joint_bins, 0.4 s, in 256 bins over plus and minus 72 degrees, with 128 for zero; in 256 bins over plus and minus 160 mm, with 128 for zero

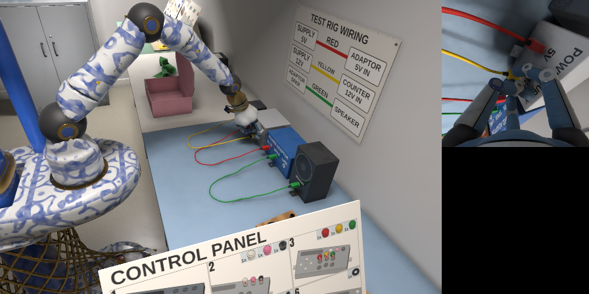R joints -17 43 -9 93 3 16 10, 674 88 46, 47 0 -88, 88 -1 47, 16, tips 0 24 113, 11 -4 140, -12 -5 140. Torso joints 534. Base. Camera 231 -736 669, 28 75 -60, 95 -32 4

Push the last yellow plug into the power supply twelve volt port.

128 128 128 127 128 128 128 32 128 127 122 128 128 128 128 128 128 128 128 128 128
